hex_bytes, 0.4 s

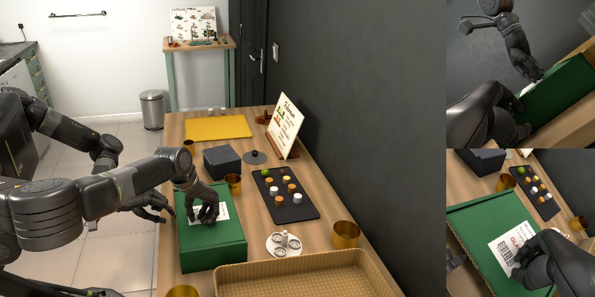R -90 636 695, -20 97 -13, 82 23 53, 10, tips 15 34 124, 21 59 126, 4 59 126, -13 60 122, -27 62 110. L -189 680 751, 73 68 2, -68 73 -2, 13, tips 15 -27 125, 15 -66 126, 7 -43 74, -10 -40 66, -22 -39 59. Base. Camera 731, -1 51 86, 100 3 0

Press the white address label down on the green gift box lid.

84176D82B800800800E11800800800800800800800800800800800800800800800800800800800800800DD8800800800800800800800800800800800800800800800800800800
